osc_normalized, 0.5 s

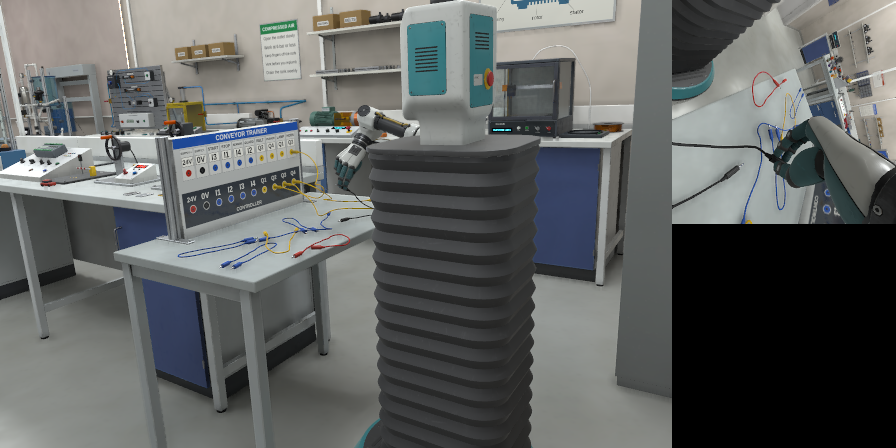R 496 -292 914, 41 10 -91, -23 97 1, 3, tips 15 38 124, 24 56 125, 6 56 125, -10 43 56, -22 42 51. Base. Camera -586 1253 1256, 57 -78 -25, -82 -58 -6

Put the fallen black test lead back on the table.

[-0.049, 0.196, -0.348, -0.089, 0.302, 0.148, 1.00, 0.000, 0.000, 0.000, 0.000, 0.000, 0.000, 0.000, 0.000, 0.000, 0.000, 0.000, 0.000, 0.000, 0.000, 0.000, 0.000, 0.000, 0.000]
